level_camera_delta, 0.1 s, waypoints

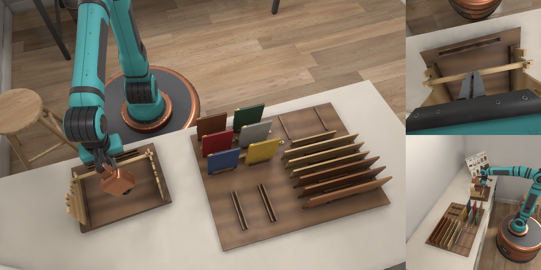R -289 837 386, 1 100 -1, 94 0 34, 5. Base. Camera 930, -1 86 50, 100 1 0

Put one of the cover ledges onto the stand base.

R499497499501499501496 B500500500
